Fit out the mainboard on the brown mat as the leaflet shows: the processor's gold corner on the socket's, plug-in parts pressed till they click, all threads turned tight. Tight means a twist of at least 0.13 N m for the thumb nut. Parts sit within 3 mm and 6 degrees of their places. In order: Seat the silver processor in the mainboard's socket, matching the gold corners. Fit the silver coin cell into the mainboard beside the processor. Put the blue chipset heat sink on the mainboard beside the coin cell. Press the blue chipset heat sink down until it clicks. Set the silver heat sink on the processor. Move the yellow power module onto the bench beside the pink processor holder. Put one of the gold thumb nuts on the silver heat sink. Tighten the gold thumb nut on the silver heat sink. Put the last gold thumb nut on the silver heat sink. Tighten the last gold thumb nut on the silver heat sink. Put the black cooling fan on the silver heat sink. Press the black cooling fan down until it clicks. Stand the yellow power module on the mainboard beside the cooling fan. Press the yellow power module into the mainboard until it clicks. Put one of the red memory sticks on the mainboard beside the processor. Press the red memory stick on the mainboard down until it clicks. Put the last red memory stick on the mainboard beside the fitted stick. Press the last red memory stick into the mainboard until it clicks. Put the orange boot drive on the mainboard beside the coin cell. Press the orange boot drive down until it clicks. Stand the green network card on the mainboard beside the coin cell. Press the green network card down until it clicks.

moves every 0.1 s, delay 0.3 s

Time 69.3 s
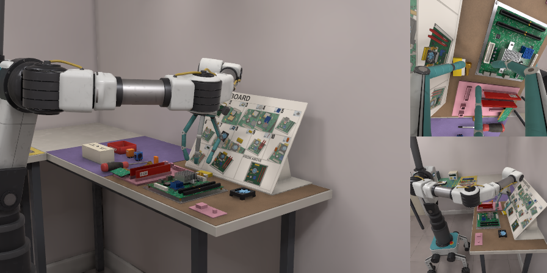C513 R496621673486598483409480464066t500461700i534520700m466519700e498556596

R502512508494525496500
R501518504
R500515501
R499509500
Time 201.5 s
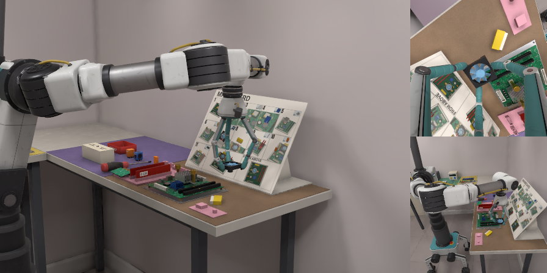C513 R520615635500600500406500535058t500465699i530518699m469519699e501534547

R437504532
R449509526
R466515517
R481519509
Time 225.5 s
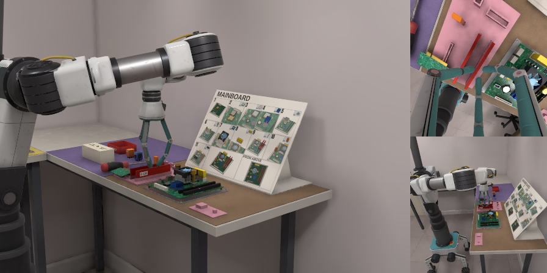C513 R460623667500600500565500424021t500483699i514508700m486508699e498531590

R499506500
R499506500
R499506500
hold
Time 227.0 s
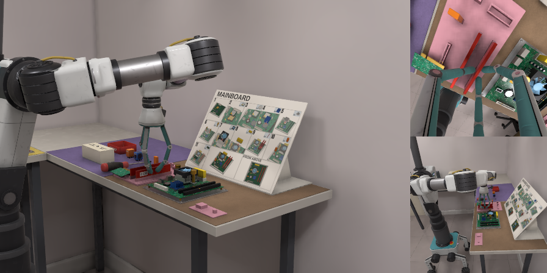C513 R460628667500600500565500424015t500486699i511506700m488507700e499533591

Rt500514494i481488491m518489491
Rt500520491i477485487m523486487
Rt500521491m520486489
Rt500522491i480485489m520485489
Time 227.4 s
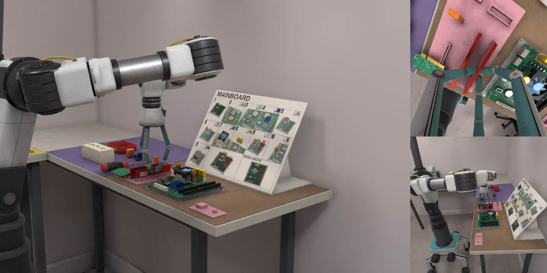C513 R460628667500600500565500424007t500489700i507505700m492505700e499533591

Ri480484489
Rt500520492
hold
Ri481483489m519484490
hold
R499493500
R499483500
R499471500t500521492i482482490m518483490
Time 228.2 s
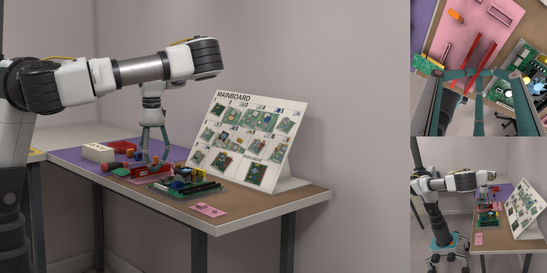C513 R460628667500600500565500424001t500490698i504504698m496504697e499533591

R499461500
R502456496
R508456490
R519463480e503484469
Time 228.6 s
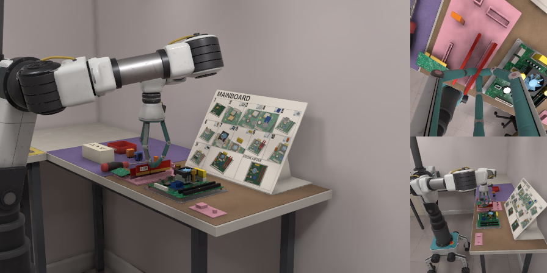C513 R460623667500600500565500424001t500490698i504504698m496504698e498532590

R533475467i483481489m517483490
R545486456
R552494449
R555497446
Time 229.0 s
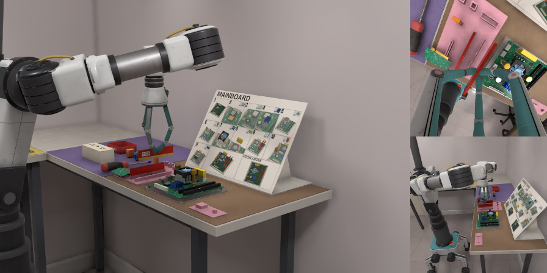C513 R464610664500600500565500424001t500490699i504503698m496503698e499526585

R555498445e501512431
R551502449e499513439
R544509455i477486487m522486488e496513448
R532519467
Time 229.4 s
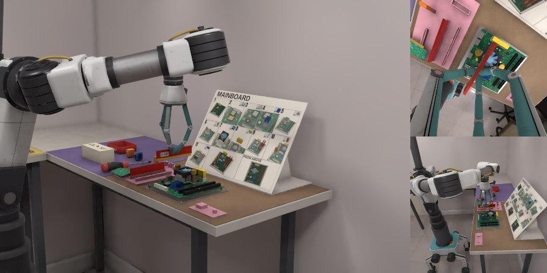C513 R480608649500600501565501424001t500489699i504503698m496503698e501527565

R520528480
R509532490
R503532496499500499500
R500525499
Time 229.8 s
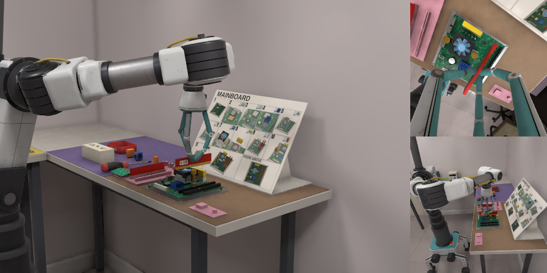C513 R494612635500600500565501424001t500490698i503504698m496504698e501531547

R499515500
hold
hold
hold
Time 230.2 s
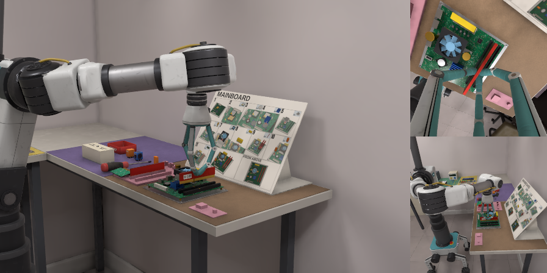C513 R496621633500600500565500424001t500490698i503504698m496504698e501535546

R498499500
Ri478484488
R498500500500500501500
R498501500499499504500
R499503501499499505500
R499504501499499504500
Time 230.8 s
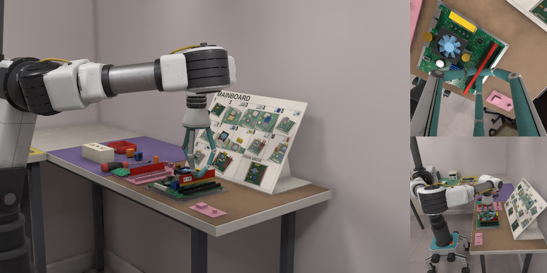C513 R496623633500600500565499424001t500490698i504504698m496504698e501536546

R499504501499500503500
R499503500
R499502500
R499501501
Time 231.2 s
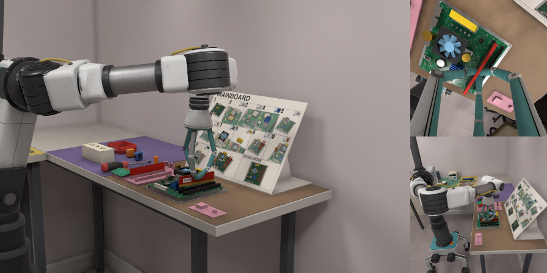C513 R496624634496600498565502424001t500490698i504504698m496504698e501537547

R499500502
R500500503
hold
R500499502i478485488
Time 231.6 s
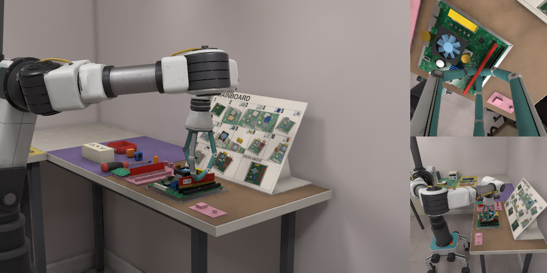C513 R496625634495600498565502424001t500490698i503504698m496504698e502538547

R500500501501500499500
R500502500502500498500
R499503499502500497500
R498504499502500497500
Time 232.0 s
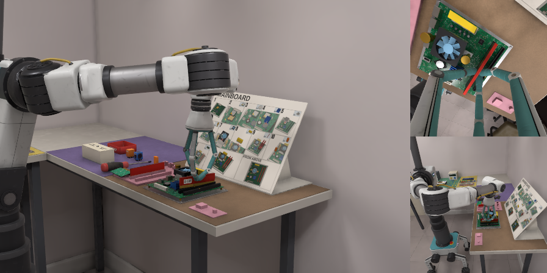C513 R496625634495600498565502424001t500490698i503504698m496504698e502538548

R497505499502500497500
R497506499
R498506499
hold
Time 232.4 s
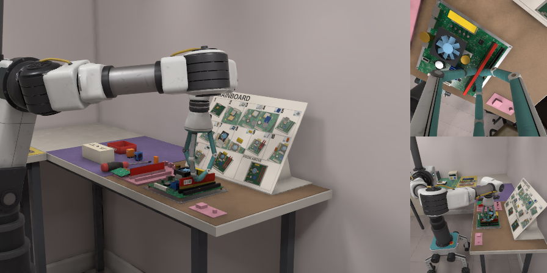C513 R496626634497600500565502424001t500490698i503504698m496504698e502538547

Rt500520492
hold
hold
R499499500
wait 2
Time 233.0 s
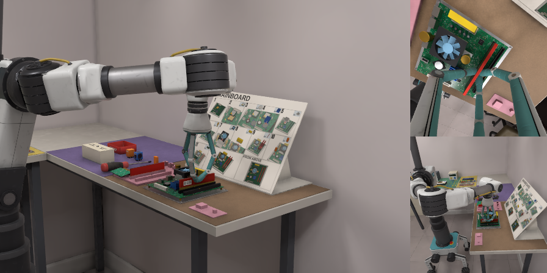C513 R496626634499600501565502424001t500490698i503504698m496504697e501538546

hold
R499499500
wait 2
Ri479485488
Ri480485488m521485488
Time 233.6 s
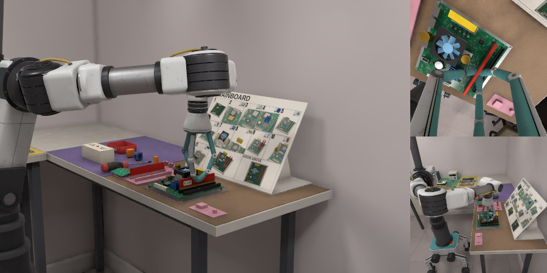C513 R496626634499600501565502424001t500490698i503504698m496504698e501538546

hold
Rm520485488
Ri481485488
Rt500516494i486488491m515488491
Rt500506498i497495497m503495497
Rt500499500i504500500m496500500
Rt500499500i505500501m495500501
Rt500499500i505501501m495500501
Rt500498500m496501501
R498498500t500497500i503501500
R498495500i501500500m499501500
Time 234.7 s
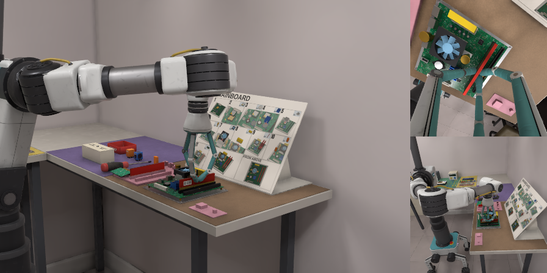C513 R496626634499600501565502424007t500488698i506506697m493505697e501538546

R498491500t500501500
R498486500i500501500
R498483500t500499501i503500501m498500501
R499485502500500499500t500502501i500498501m500499501
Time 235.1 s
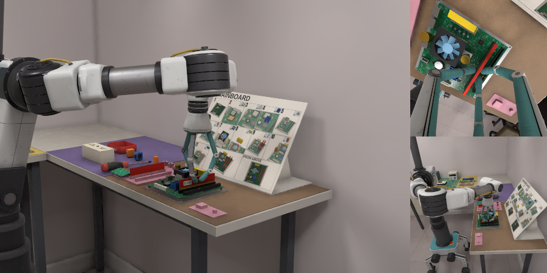C513 R496626634498600501565502424013t500485699i510507698m489506698e501538546

R500489503499500498500t500503500m501499501
R500494504t500505500i498498501
R499497503t500504500i496498500m504498500
R499501501t500504500i496498500
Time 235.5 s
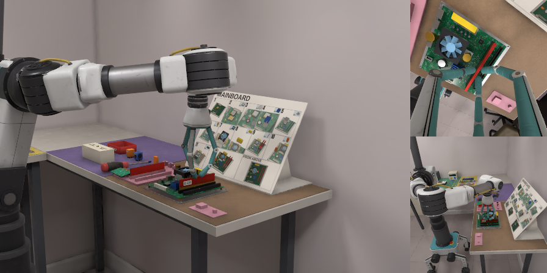C513 R496622634499600501565502424014t500486699i511506699m488507699e501537545

R498504500t500504500i495498500m504498500
R498507500t500504500i496498500m504498500
R498508500t500504500i496498500
R499508500m504498500
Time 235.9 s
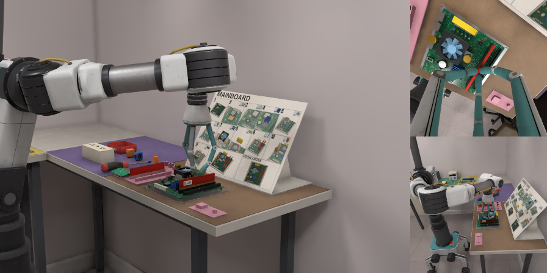C513 R496620635500600500565500424004t500492699i507504699m492504699e501536547

R499511500
R499514500
R499516500t500505498i495498498m504498499
Rt500506498i494497498m506497498
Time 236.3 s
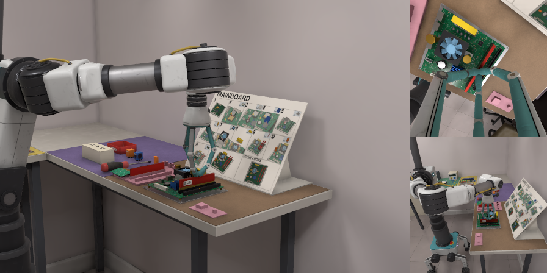C513 R496622635500600500565500424000t500494700i505503700m494503699e501537547

hold
Rt500510496i488493496m512494496
R499512500t500524489i471483485m530484486
Rt500537480i456474471m544475472
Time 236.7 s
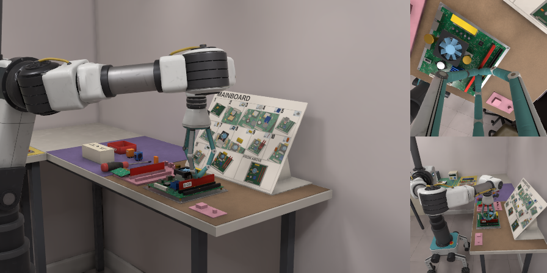C513 R496623635500600500565500424000t500495700i505503699m493503698e502537547

Rt500539478i454472468m546474469
R499510498t500538479i455473469m545474470
R499502498t500529485i465478479m536480479
R498492499t500508495i487491494m514492494
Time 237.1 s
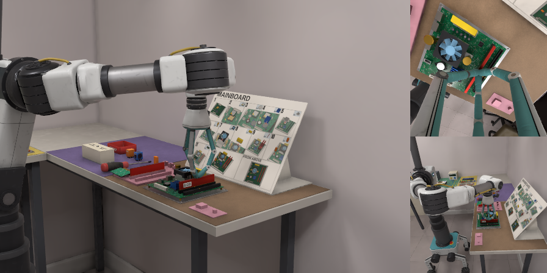C513 R496623635501600501565500424000t500497699i503503697m495502697e502537547

R494481503t500492501i506502502m496503502
R487471510t500494501i506502502m496503502e499486506
R474473523t500490501i510505502m492506502
R461482536t500490501i510505501m491506501
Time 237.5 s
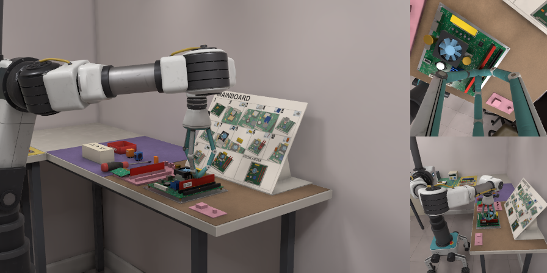C513 R496623635500600500565500424000t500495698i503503697m495501697e502538547

R452493546
R448497551e501491560
R446498552e498491562
R446498552e495493563
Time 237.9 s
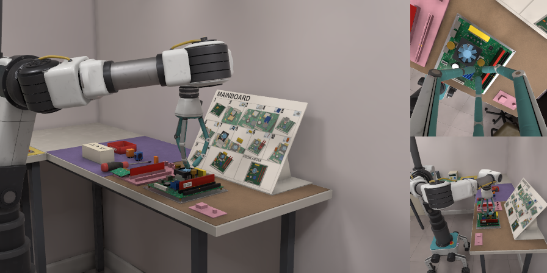C513 R489616642500600500565500424020t500483699i514508699m486508699e502533553

R446498552501501500500e491494564
R446500551
R452503545
R459507537
